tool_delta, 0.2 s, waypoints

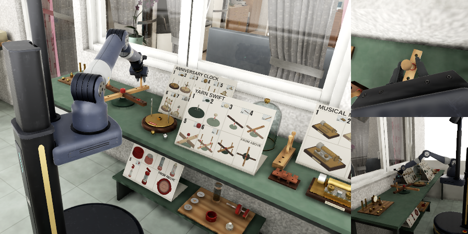R -183 677 1893, 11 81 57, 98 -1 -17, 33. Base. Camera 1529, 3 44 90, 100 -6 0

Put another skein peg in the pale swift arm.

R500500500500500500502 B500500500
